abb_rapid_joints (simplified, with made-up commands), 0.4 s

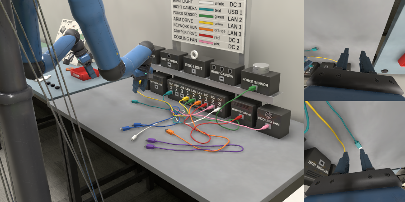R joints -27 18 78 18 -87 -57, 495 73 72, 0 34 -94, -99 10 4, 34. L joints 29 -13 121 13 -93 -39, 391 328 116, 34 -8 -94, 23 97 0, 34. Torso joints 777. Base. Camera -462 -1209 654, 58 72 -38, 76 -64 -5
T_ROB_R: MoveAbsJ [-27.2,18.0,77.7,17.5,-86.7,-56.5], v10, fine, tool0;
T_ROB_R: g_MoveTo 33.7;
T_ROB_L: MoveAbsJ [28.7,-12.8,121.4,13.2,-93.1,-39.3], v10, fine, tool0;
T_ROB_L: g_MoveTo 34.2;
Set_torso [777.2];
Set_base [0.0,0.0,0.0];

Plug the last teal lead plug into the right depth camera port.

T_ROB_R: MoveAbsJ [-27.2,19.1,75.4,24.3,-88.6,-77.2], v80, fine, tool0;
Set_base [-0.1,0.0,0.0];
